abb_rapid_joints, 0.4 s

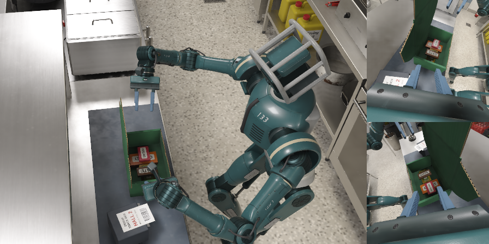R joints 64 43 -36 94 -80 86 -33, 513 -147 211, 16 73 -66, 98 -21 0, 46. L joints 61 35 -21 83 -87 102 -43, 534 196 204, 11 -73 -68, -99 -15 0, 35. Torso joints 372. Base. Camera 695 1098 1525, -18 -65 -74, -98 21 5
T_ROB_R: MoveAbsJ [64.2,42.6,-35.6,94.5,-79.9,86.0,-32.6], vmax, fine, tool0;
T_ROB_R: g_MoveTo 45.7;
T_ROB_L: MoveAbsJ [60.6,35.4,-21.3,83.3,-87.2,101.7,-43.4], vmax, fine, tool0;
T_ROB_L: g_MoveTo 35.5;
Set_torso [372.0];
Set_base [0.0,0.0,0.0];

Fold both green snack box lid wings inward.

T_ROB_R: MoveAbsJ [81.1,35.3,-41.7,66.4,-82.3,103.9,-50.6], vmax, fine, tool0;
T_ROB_R: g_MoveTo 35.7;
T_ROB_L: MoveAbsJ [86.2,28.9,-45.2,50.7,-87.0,107.2,-63.0], vmax, fine, tool0;
Set_torso [370.9];
